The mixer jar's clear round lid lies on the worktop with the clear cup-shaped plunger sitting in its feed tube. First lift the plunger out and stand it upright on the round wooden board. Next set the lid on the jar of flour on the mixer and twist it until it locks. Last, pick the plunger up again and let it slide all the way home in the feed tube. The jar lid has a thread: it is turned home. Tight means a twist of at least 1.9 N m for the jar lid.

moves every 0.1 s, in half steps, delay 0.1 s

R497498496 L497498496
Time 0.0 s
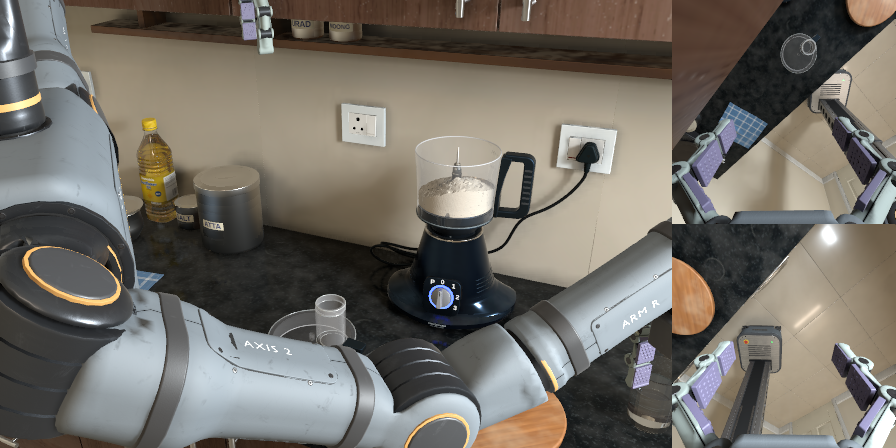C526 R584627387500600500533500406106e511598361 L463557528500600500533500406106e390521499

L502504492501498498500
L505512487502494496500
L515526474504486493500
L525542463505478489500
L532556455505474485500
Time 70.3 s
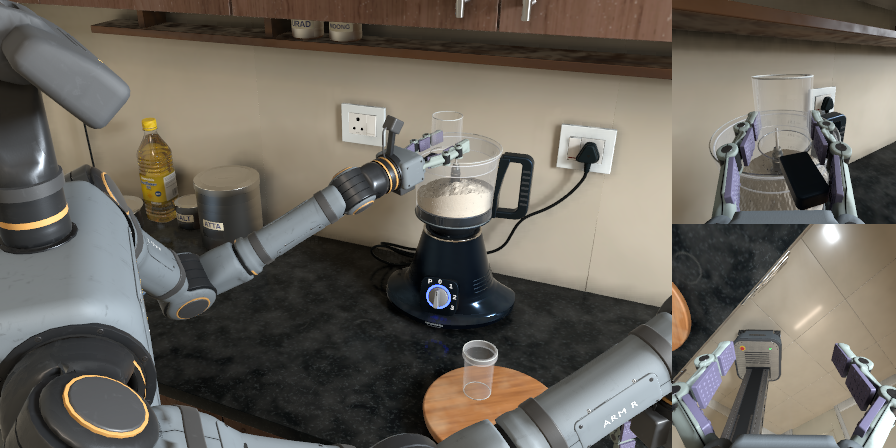C526 R584657387500600500533500406106e511628361 L545607547578487561561500421055e430648489

R498552499e504550502 Le519542512
R498552499e504550502 Le520542510
R497548501e504550502 Le520542510
R496546500e504548502 Le522540509
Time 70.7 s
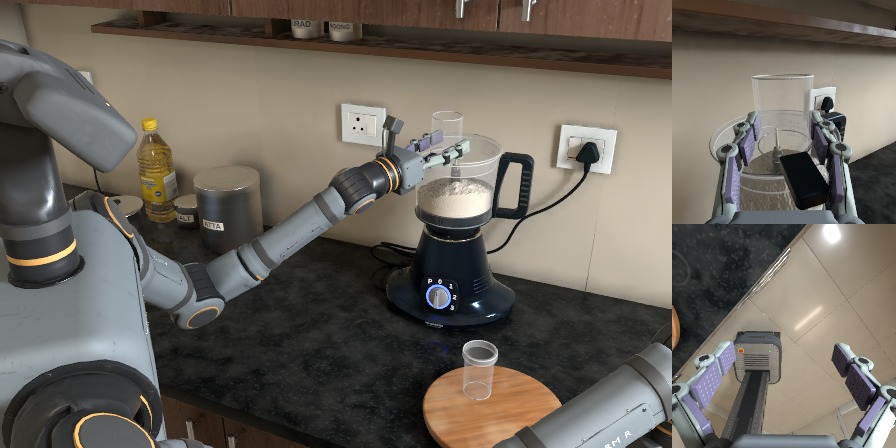C526 R584666387500600500533500406106e511637361 L545607547578487561561500421055e432654491

R496540500e504546502 Le521538508
R496536498e504538502 Le520534505
R498532499e504532502 Le516528504
R498526499e504524502 Le513522502
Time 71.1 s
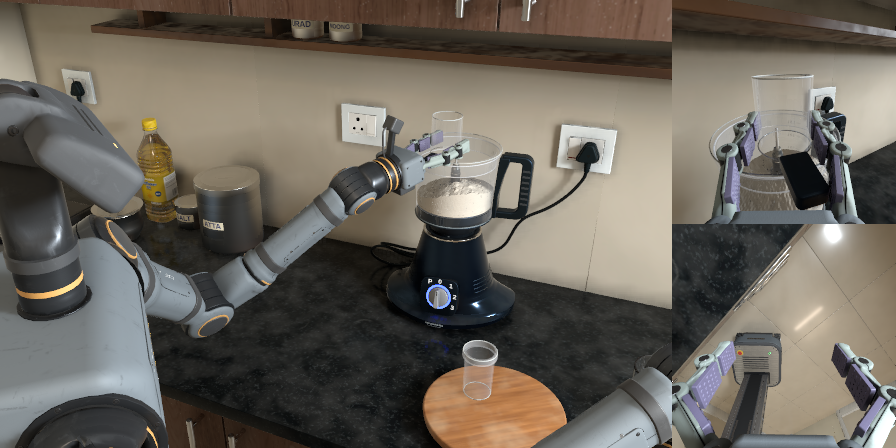C526 R584672387500600500533500406106e511644362 L545607547578487561561500421055e435659493

R498522499e502518501 L496502500
R496516498e502514501
R496510498
hold
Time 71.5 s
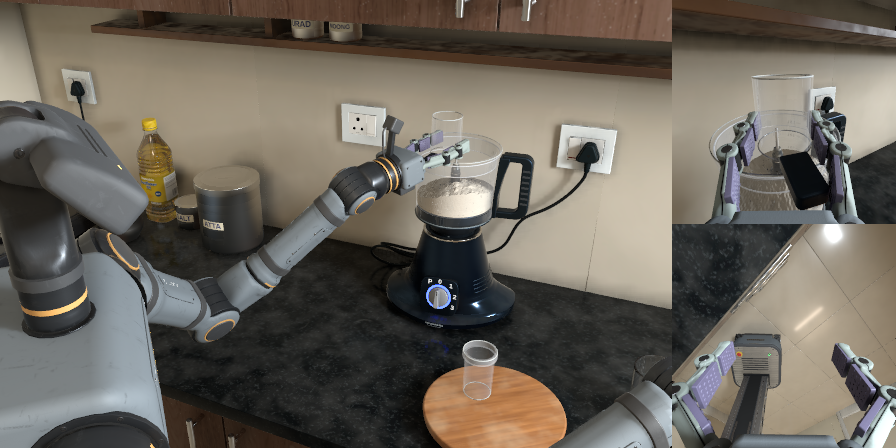C526 R584676387500600500533500406106e511647362 L545607547578487561561500421055e436661493

hold
hold
hold
hold
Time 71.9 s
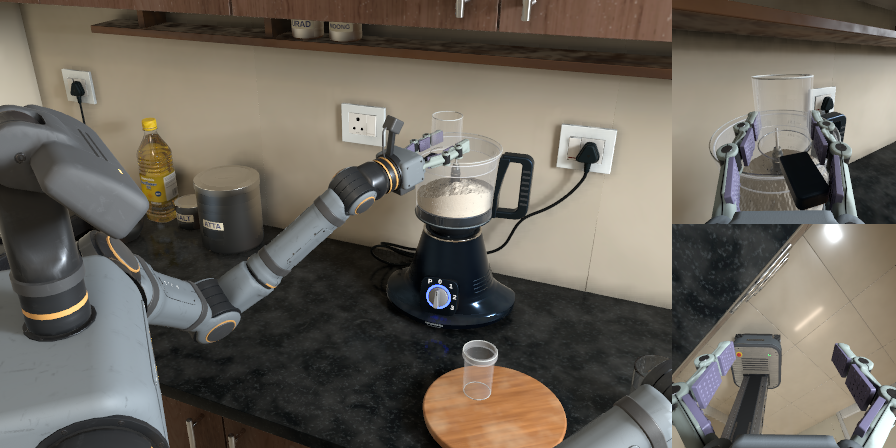C526 R584677387500600500533500406106e511648361 L545607547578487561561500421055e437662493

hold
hold
hold
hold
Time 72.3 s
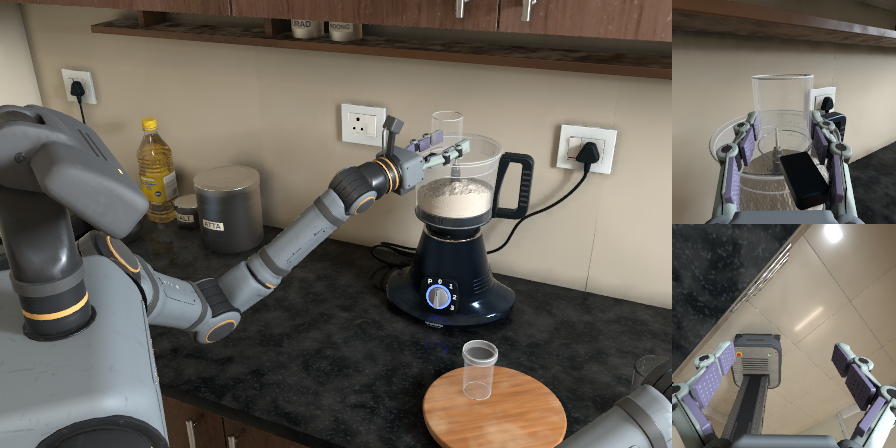C526 R584677387500600500533500406106e511648361 L545607547578487561561500421055e437662493

hold
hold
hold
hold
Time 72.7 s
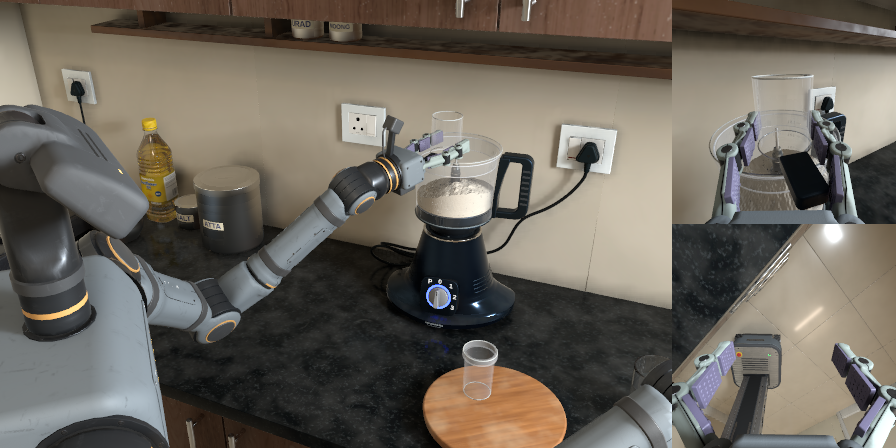C526 R584677387500600500533500406106e511648361 L545607547578487561561500421055e437662493

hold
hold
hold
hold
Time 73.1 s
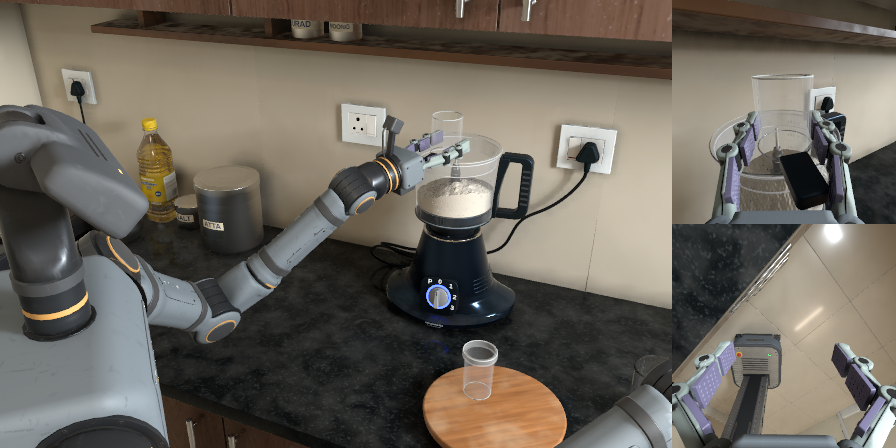C526 R584677387500600500533500406106e511648361 L545607547578487561561500421055e437662493

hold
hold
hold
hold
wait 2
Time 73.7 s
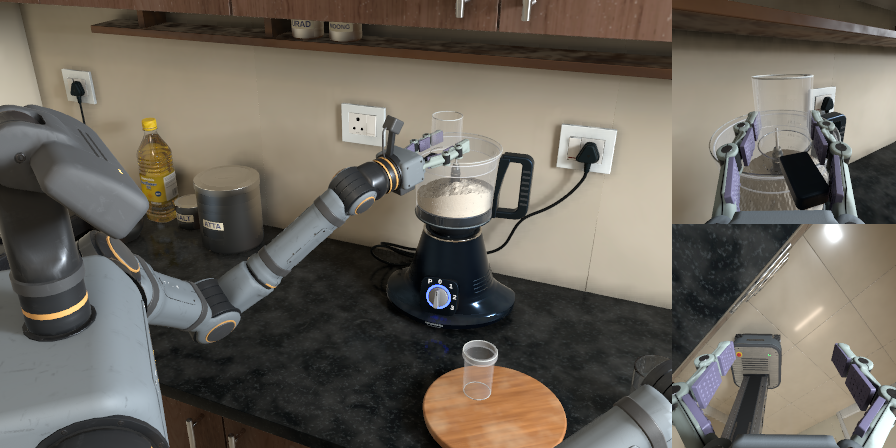C526 R584677387500600500533500406106e511648362 L545607547578487561561500421055e437662493

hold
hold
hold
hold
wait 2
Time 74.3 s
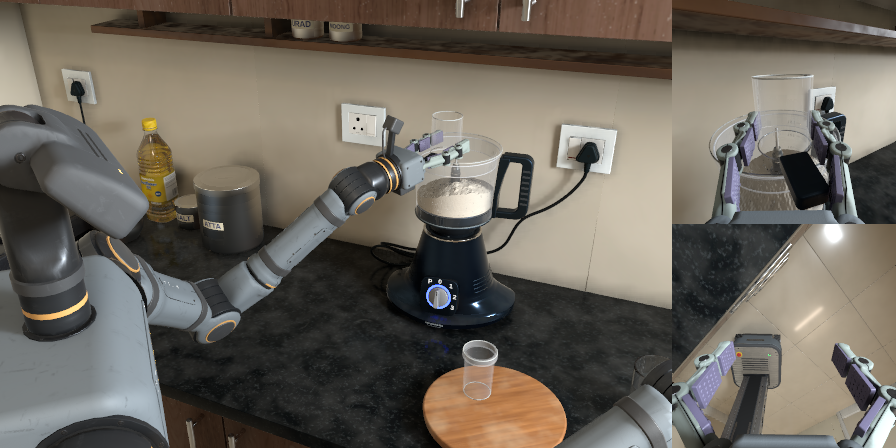C526 R584677387500600500533500406106e511648362 L545607547578487561561500421055e437662493

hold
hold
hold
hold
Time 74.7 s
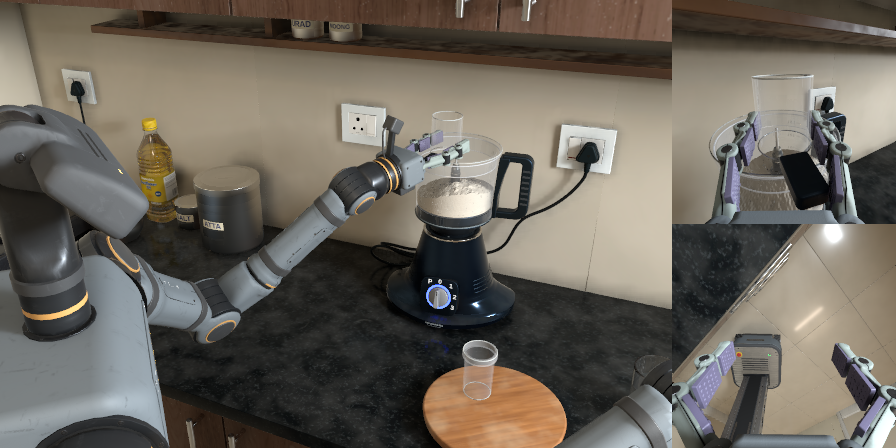C526 R584677387500600500533500406106e511648362 L545607547578487561561500421055e437662493

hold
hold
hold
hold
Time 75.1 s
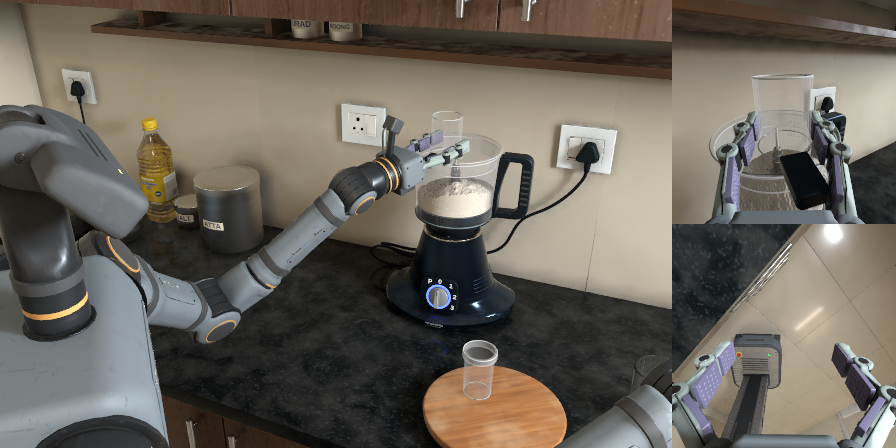C526 R584677387500600500533500406106e511648362 L545607547578487561561500421055e437662493

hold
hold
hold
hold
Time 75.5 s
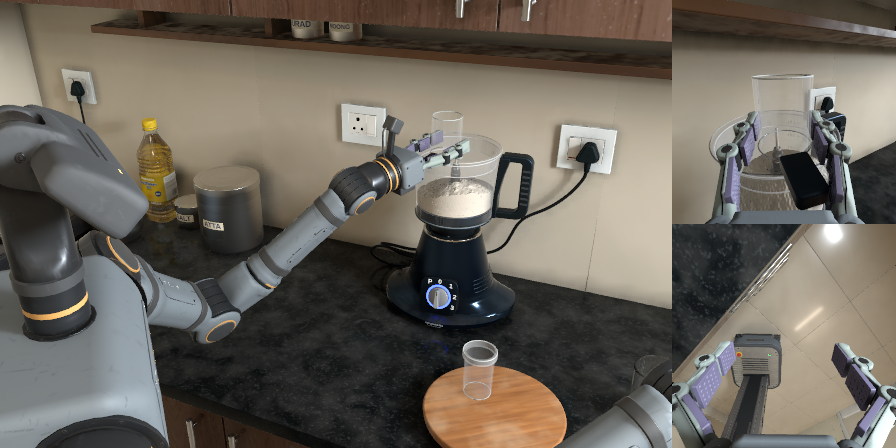C526 R584677387500600500533500406106e511648362 L545607547578487561561500421055e437662493

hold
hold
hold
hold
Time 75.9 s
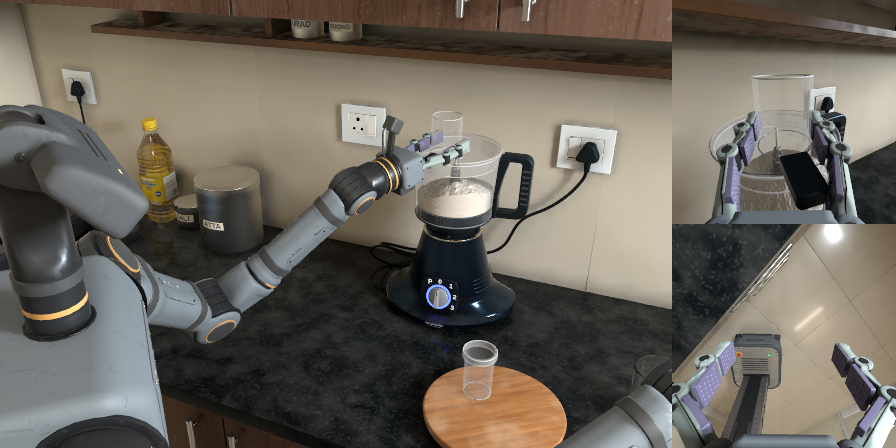C526 R584677387500600500533500406106e511648362 L545607547578487561561500421055e437662493

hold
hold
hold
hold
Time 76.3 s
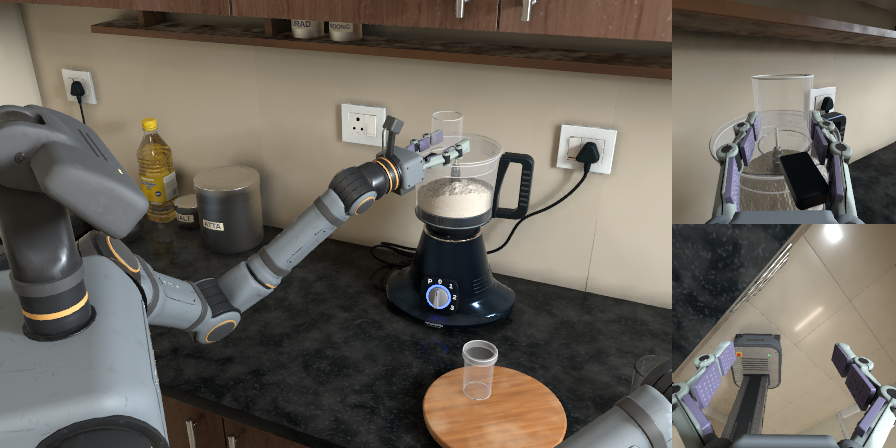C526 R584677387500600500533500406106e511648362 L545607547578487561561500421055e437662493

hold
L496510503
L497518505501502498500
L498526508501506498500
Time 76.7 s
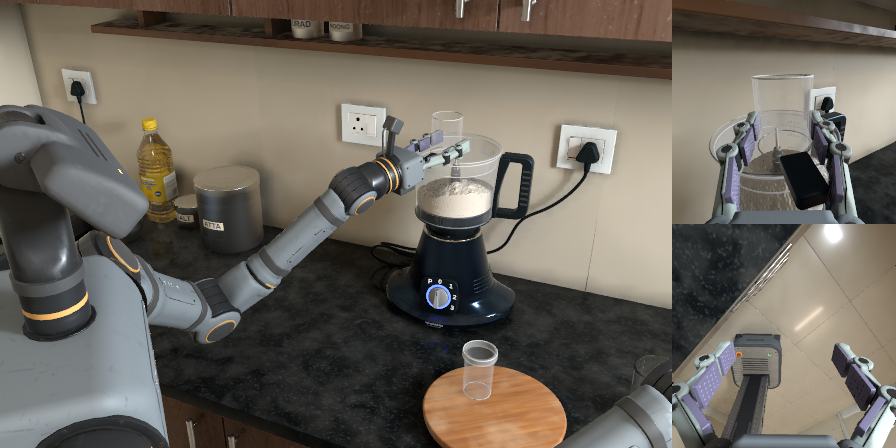C526 R584677387500600500533500406106e511648362 L545607547578487561561500421055e436662493

L499530511501510498500
L499532511500514500500
L499532511500518500500
L499532511500522500500
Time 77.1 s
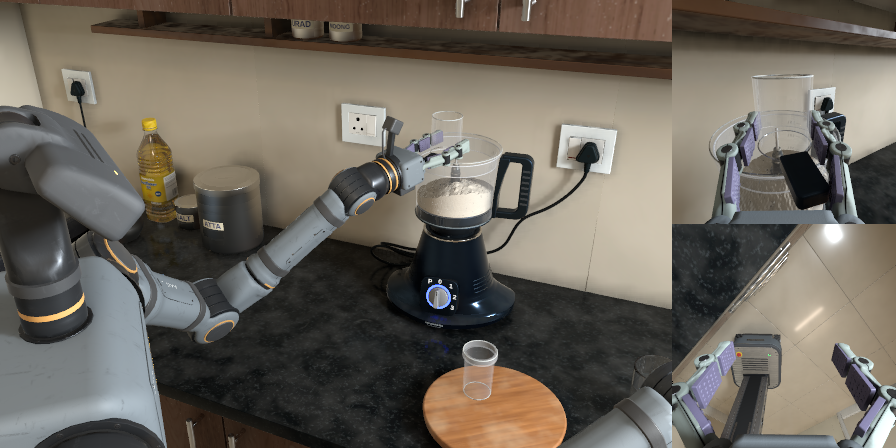C526 R584677386500600500533500406106e511647361 L545607547579486560560500420055e436661494

L500532509500524500500
L500532509500522500500
L500532509500524500500
L500532509500526500500
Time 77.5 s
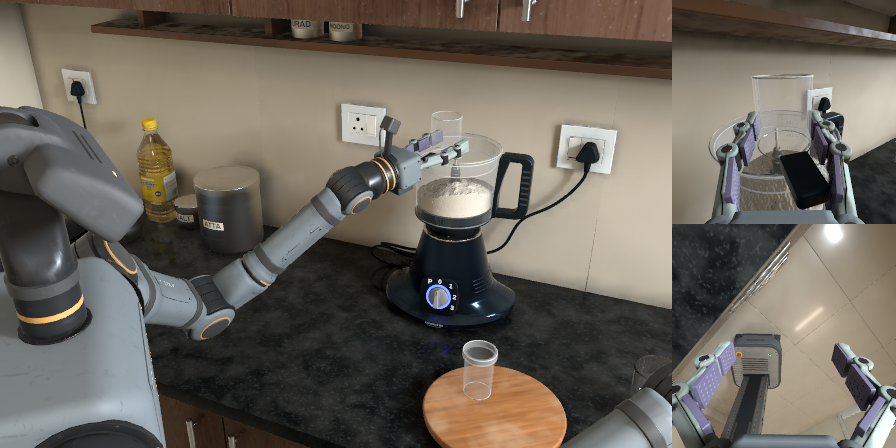C526 R584677386500600500533500406106e511647361 L545607547580486558559500419055e434661495

L497504510500500500500
R500500504
hold
hold
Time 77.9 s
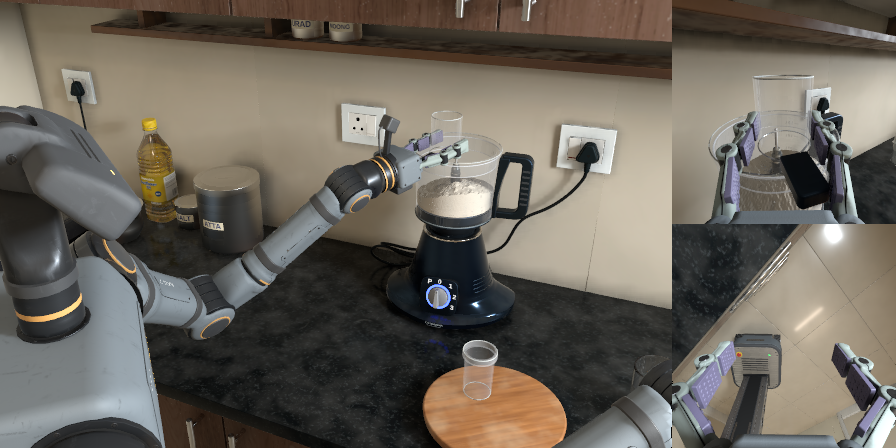C526 R584677386500600500533500406106e511647362 L545607547581486557558499418055e434661495

hold
hold
hold
hold
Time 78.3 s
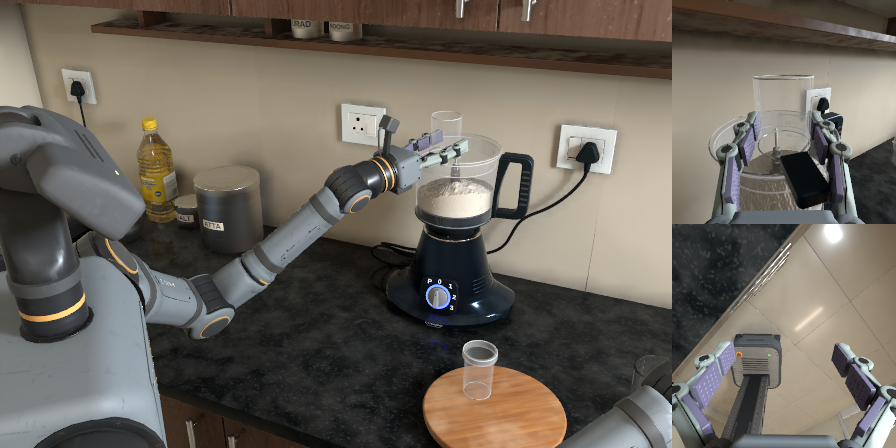C526 R584677386500600500533500406106e511647361 L545607547581486557558499418055e434661495

hold
hold
hold
hold
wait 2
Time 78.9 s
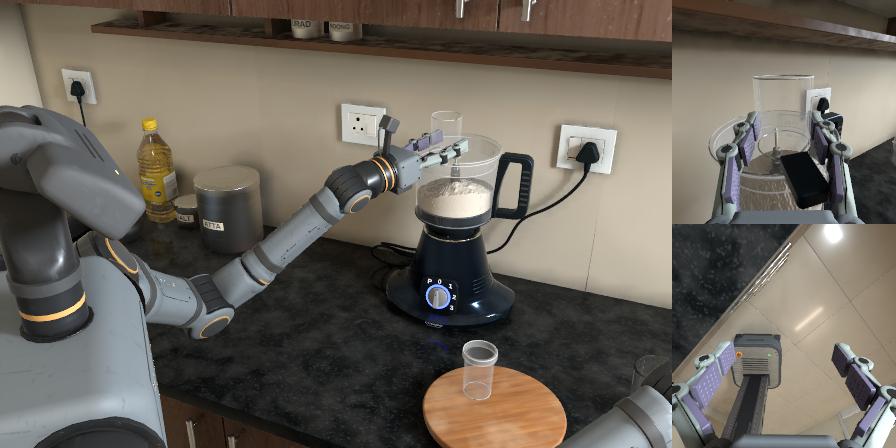C526 R584677386500600500533500406106e511647361 L545607547581486557558499418055e434661495

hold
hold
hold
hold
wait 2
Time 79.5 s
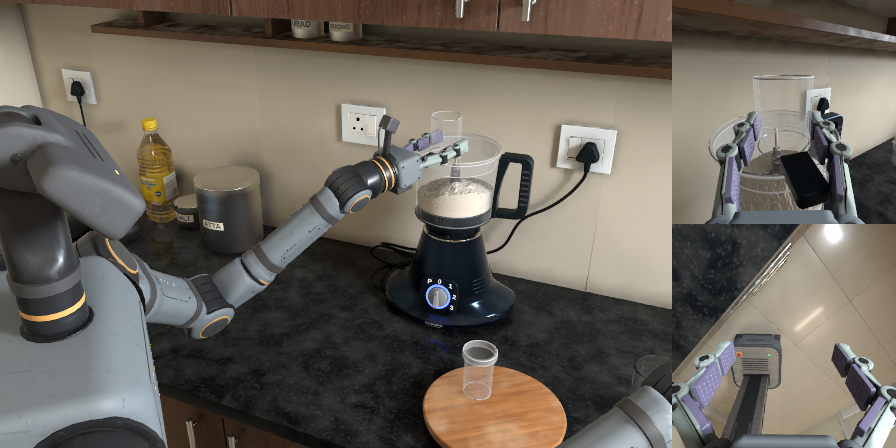C526 R584677386500600500533500406106e511647361 L545607547581486557558499418055e434661495

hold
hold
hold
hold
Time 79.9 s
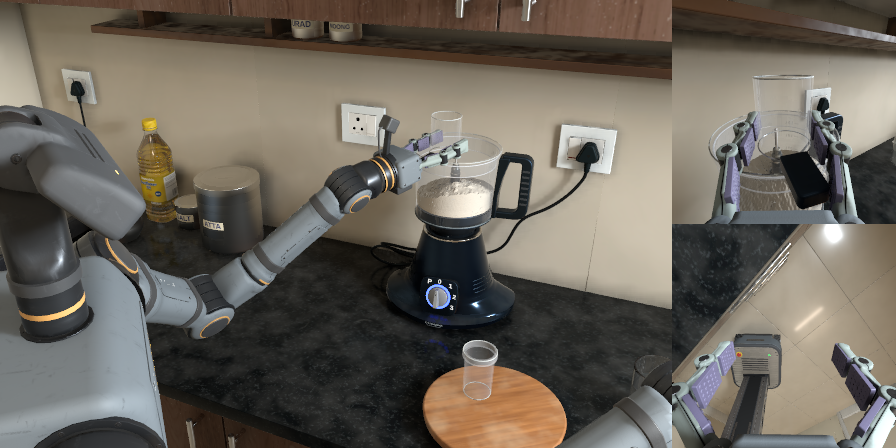C526 R584677386500600500533500406106e511647361 L545607547581486557558499418055e434661495

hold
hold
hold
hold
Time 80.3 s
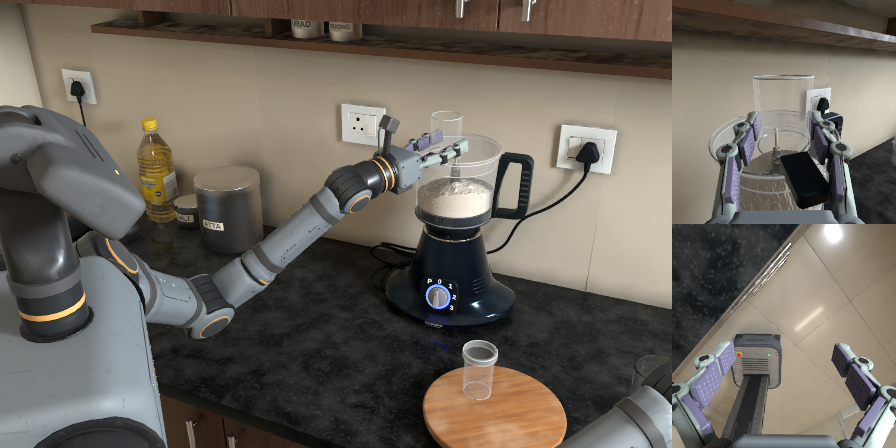C526 R584677386500600500533500406106e511647361 L545607547581486557558499418055e434661495

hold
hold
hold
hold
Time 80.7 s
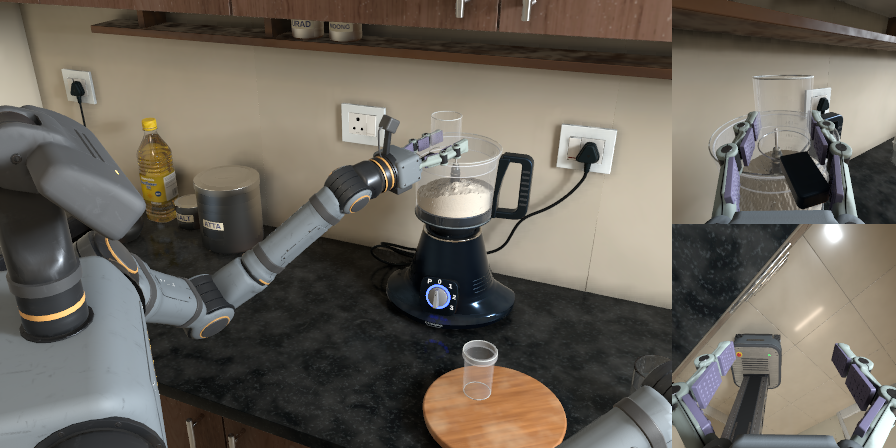C526 R584677386500600500533500406106e511647361 L545607547581486557558499418055e434661495

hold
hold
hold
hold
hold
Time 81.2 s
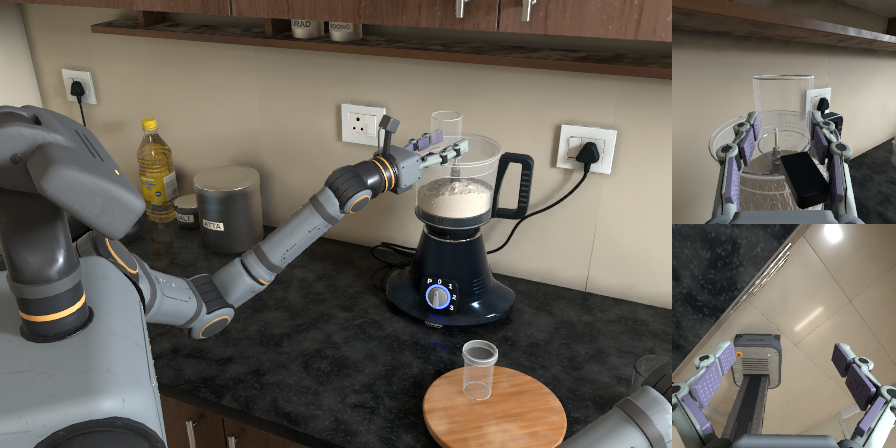C526 R584677386500600500533500406106e511647361 L545607547581486557558499418055e434661495

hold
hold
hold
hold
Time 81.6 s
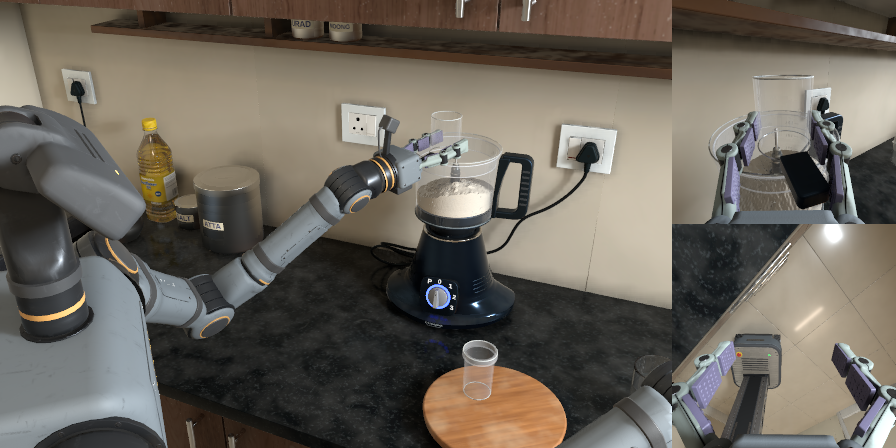C526 R584677386500600500533500406106e511647361 L545607547581486557558499418055e434661495

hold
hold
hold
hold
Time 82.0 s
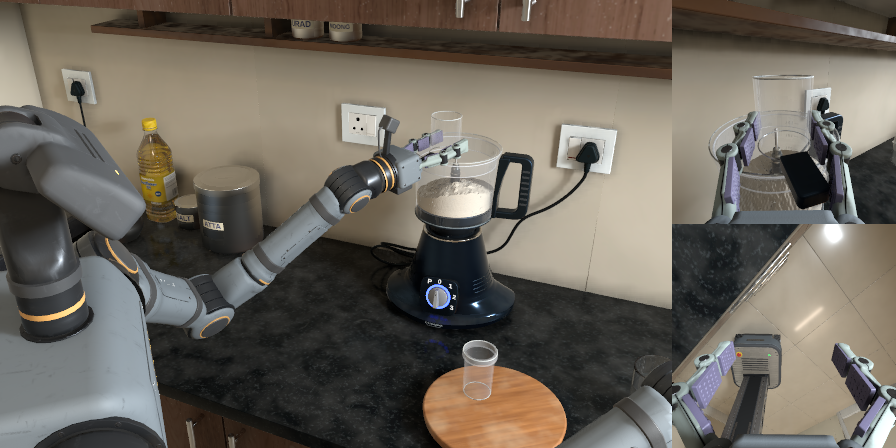C526 R584677386500600500533500406106e511647361 L545607547581486557558499418055e434661495

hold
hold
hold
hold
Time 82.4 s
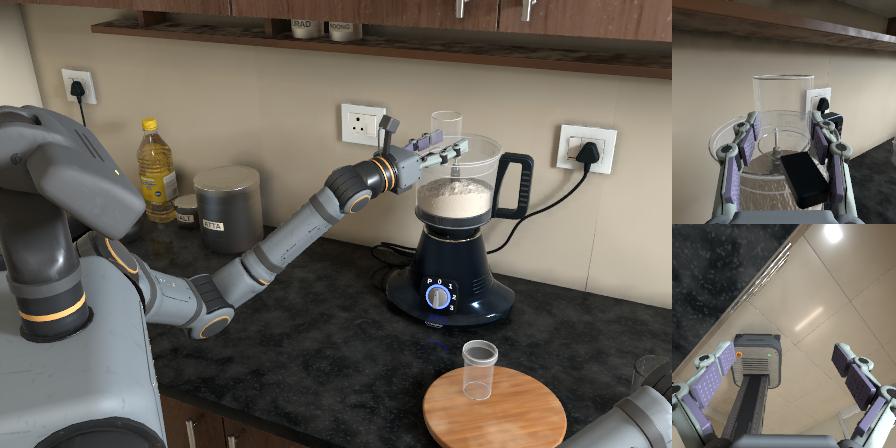C526 R584677386500600500533500406106e511647361 L545607547581486557558499418055e434661495

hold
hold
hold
L500512509
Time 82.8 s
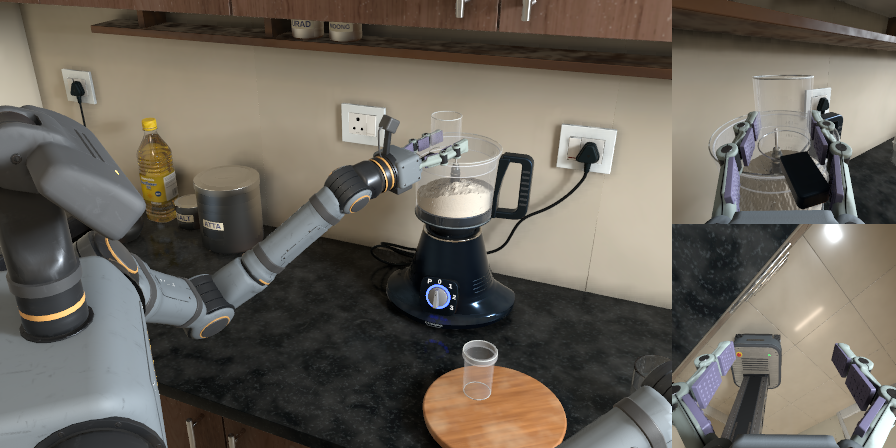C526 R584677386500600500533500406106e511647361 L545607547581486557558499418055e434661495

L500518509
L499524511502500501500
L500530513502502501500
L500530513502504501500
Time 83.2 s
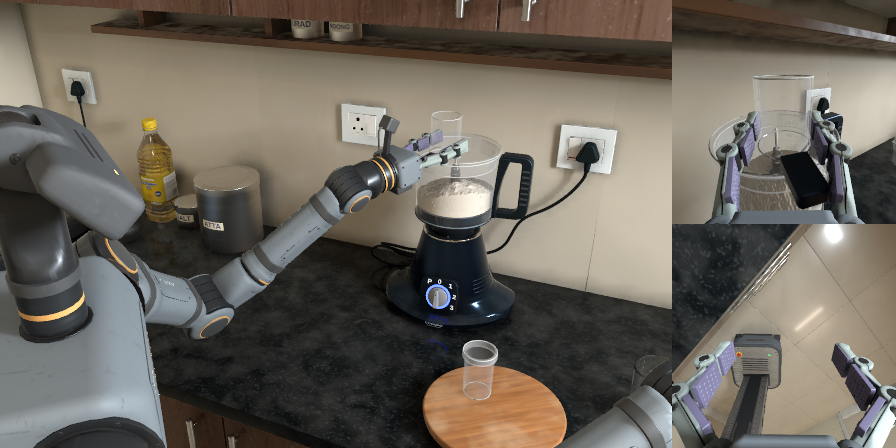C526 R584677386500600500533500406106e511647362 L545607547581486557558499418055e434660495

L500530513502508501500
L500530513502510501500
L500530513502514501500
L500530513502516501500
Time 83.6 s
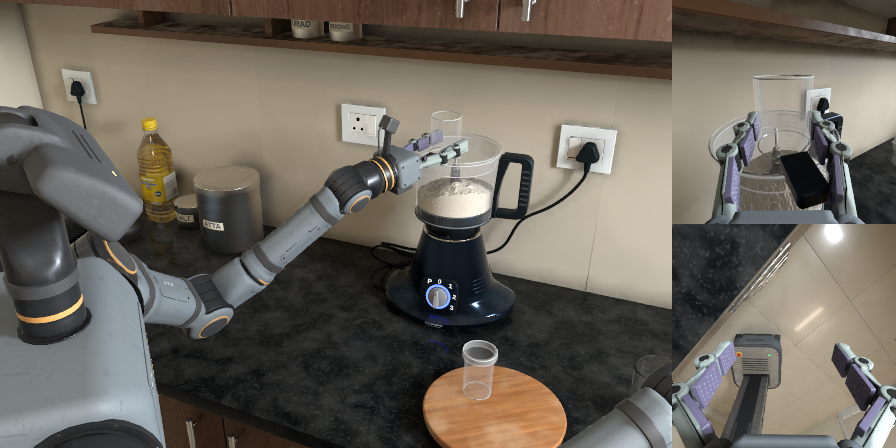C526 R584677386500600500533500406106e511647362 L545607547581486557558499418055e434660496

L500530513502518501500
L500530513502520501500
hold
hold
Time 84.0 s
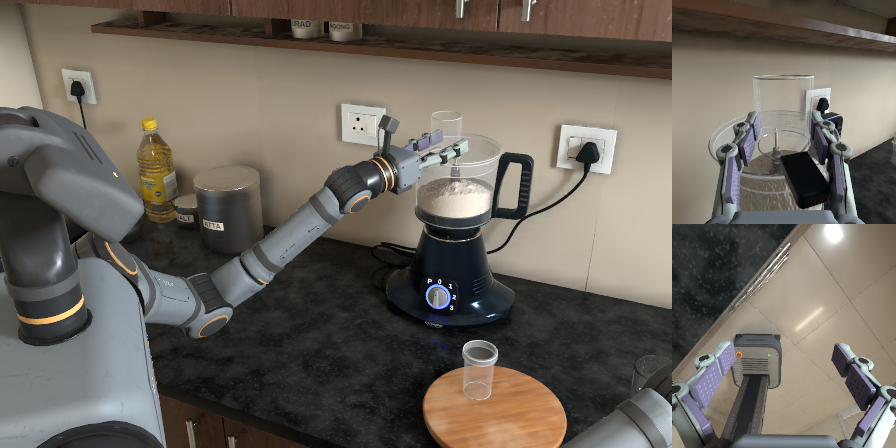C526 R584677386500600500533500406106e511647362 L545607547581486557557499418055e433660496

R497498505
R497498505
hold
hold
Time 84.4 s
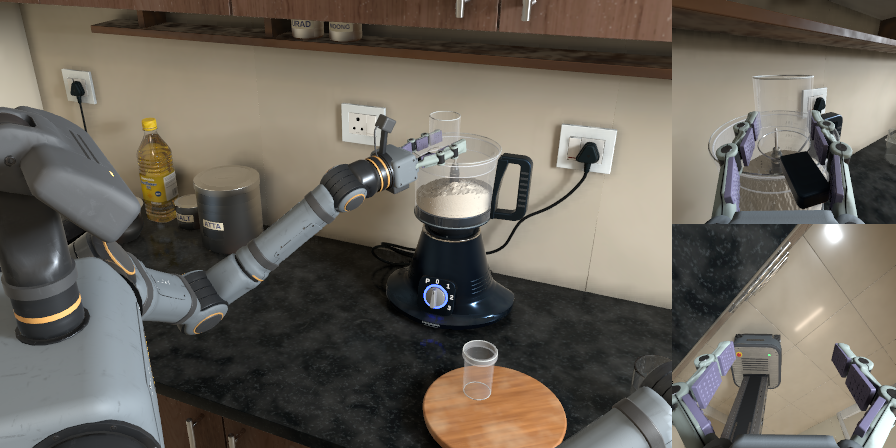C526 R583677386500600500533500406106e511647362 L544607547583486554554499416055e432659497

hold
hold
L504530513
hold
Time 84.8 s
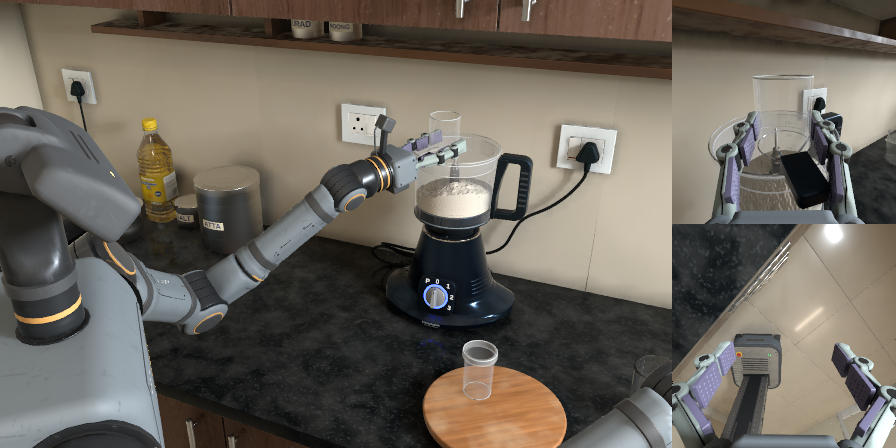C526 R583677386500600500533500406106e511647362 L544607547583486554554499416055e432659497

hold
hold
hold
hold
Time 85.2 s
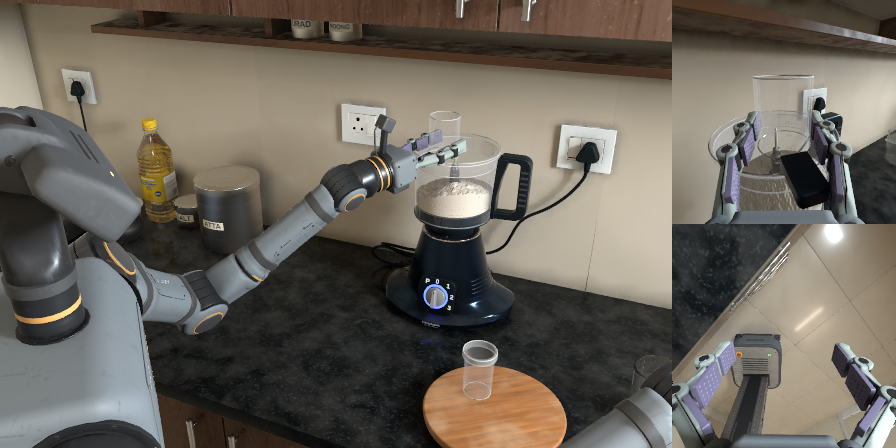C526 R583677386500600500533500406106e511647362 L544607547583486554554499416055e432659497

hold
hold
hold
hold
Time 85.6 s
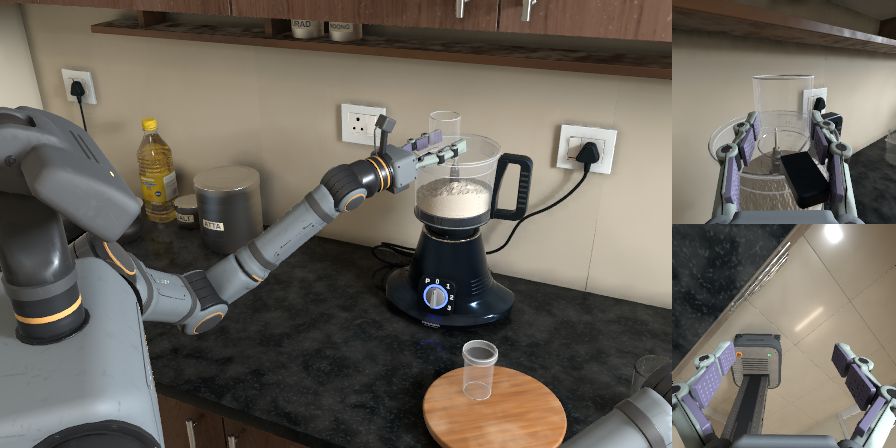C526 R583677386500600500533500406106e512647362 L544607547583486554554499416055e432659497

hold
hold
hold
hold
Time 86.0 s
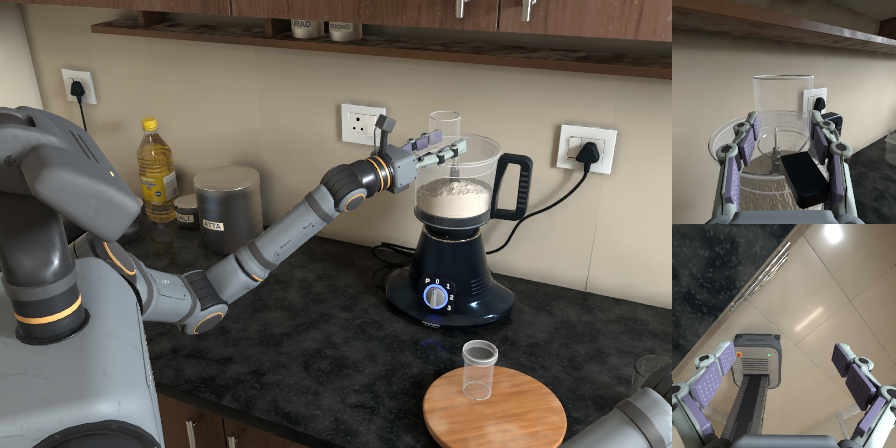C526 R583677386500600500533500406106e512647361 L544607547583486554554499416055e432659497

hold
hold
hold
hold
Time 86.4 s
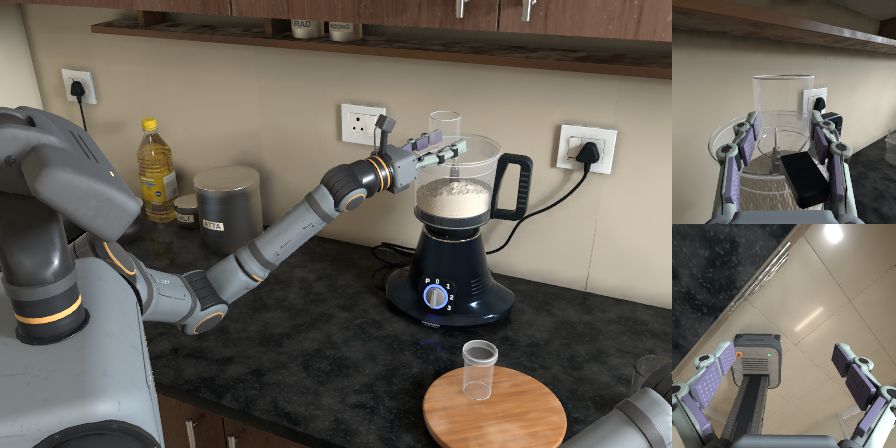C526 R583677386500600500533500406106e512647361 L544607547583486554554499416055e432659497

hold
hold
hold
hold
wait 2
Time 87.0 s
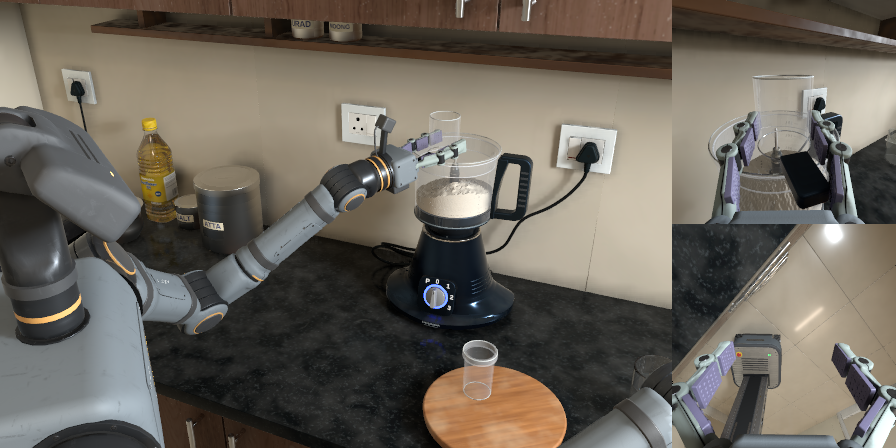C526 R583677386500600500533500406106e512647361 L544607547583486554554499416055e432659497

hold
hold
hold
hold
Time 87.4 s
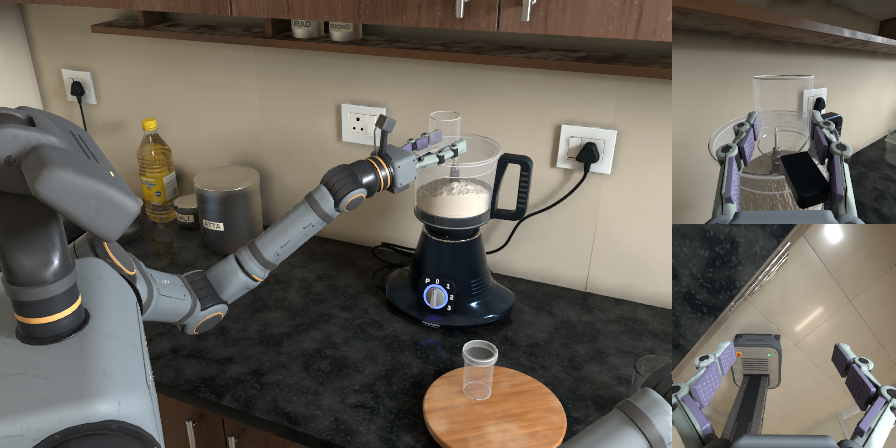C526 R583677386500600500533500406106e512647361 L544607547583486554554499416055e432659497

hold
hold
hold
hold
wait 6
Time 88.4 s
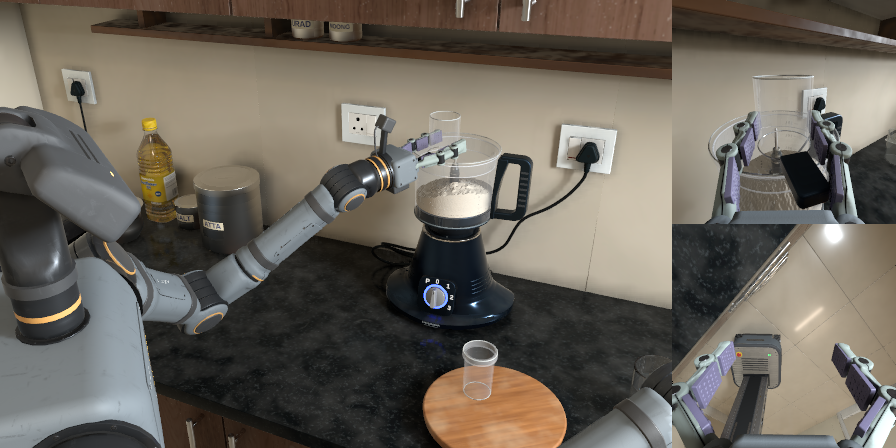C526 R583677386500600500533500406106e512647361 L544607547583486554554499416055e432659497

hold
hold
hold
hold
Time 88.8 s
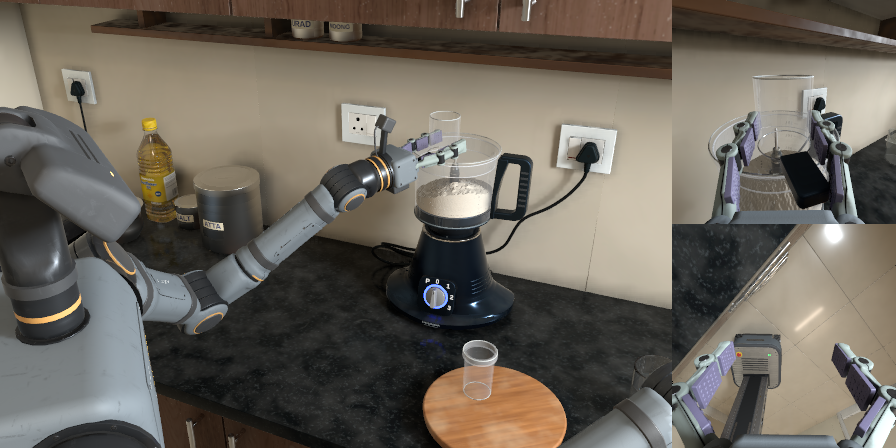C526 R583677386500600500533500406106e512647361 L544607547583486554554499416055e432659497

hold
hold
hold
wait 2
L505536512
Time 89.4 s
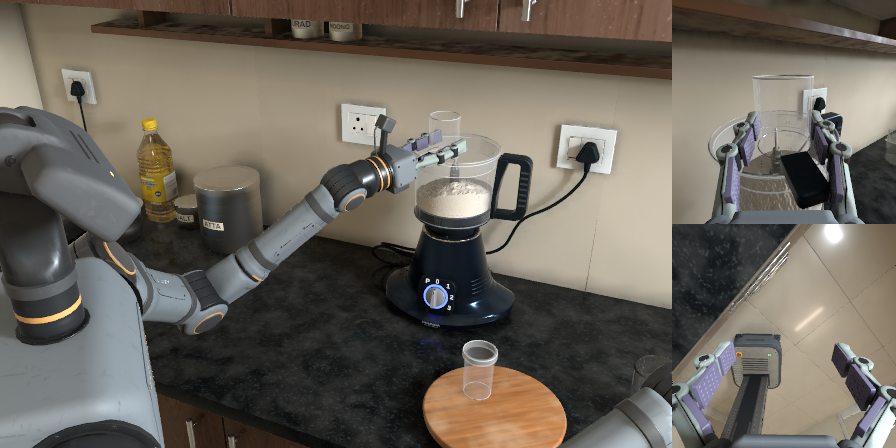C526 R583677386500600500533500406106e512647361 L544607547583486554554499416055e432659497

L507542513
L507546513
L507550513502512501500
L507550513502514501500
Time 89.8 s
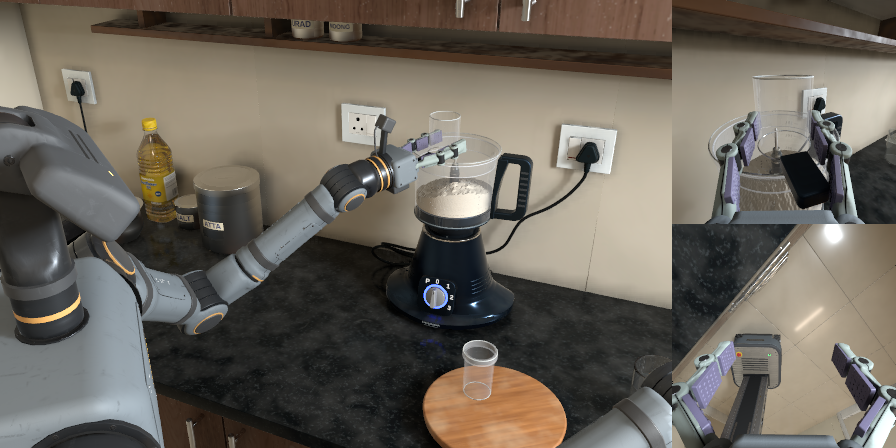C526 R583676386500600500533500406106e511647362 L544607547583486554554499416055e432659497

R503502508 L507550513502516501500
L507548513502518501500
L507548513502520501500
hold
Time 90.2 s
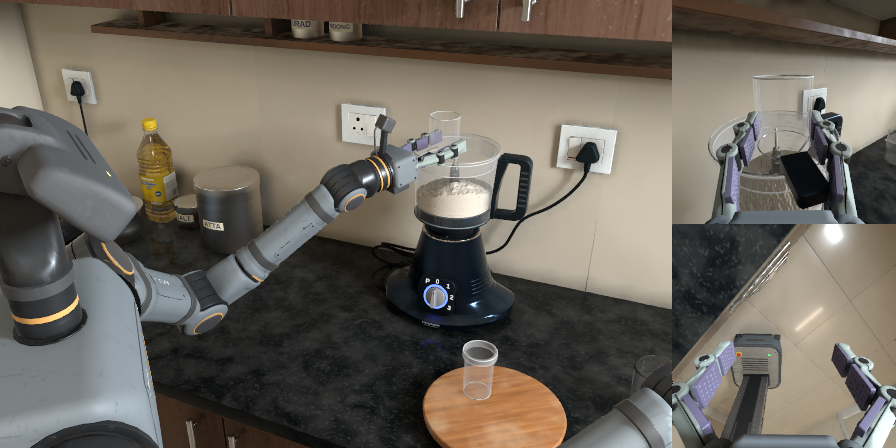C526 R583677385500600500533500406106e512647362 L544607547583486554554499416055e432659497

L508548511502522501500
hold
hold
L503508513499500502500
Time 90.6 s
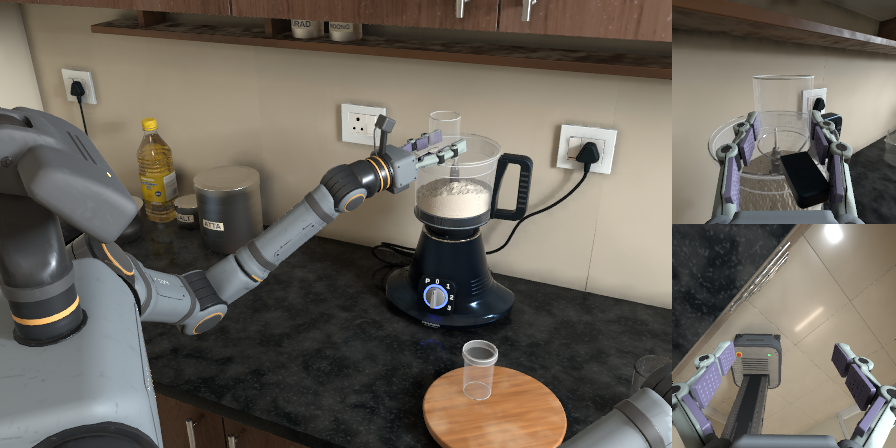C526 R583676386500600500533500406106e512647362 L544607547583485553553498415056e433660497

L508508506499500502500
L512506504
L510506503
R499500502
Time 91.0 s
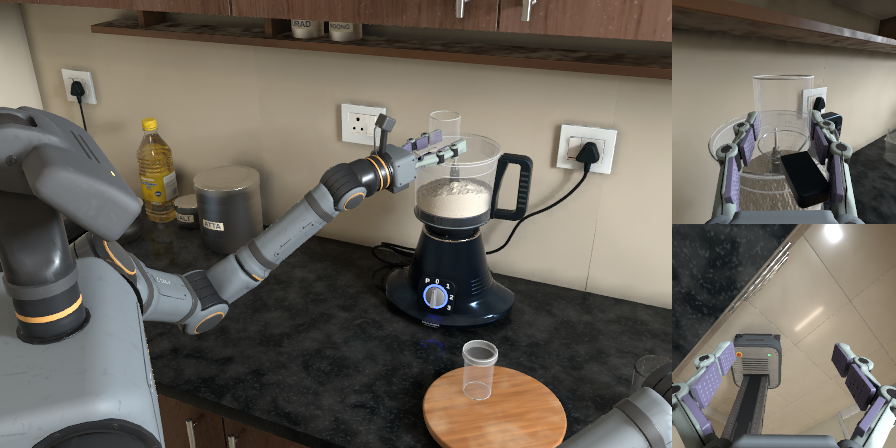C526 R583677387500600500533500406106e512647362 L544607547583486554554499416055e432660497

hold
hold
hold
hold
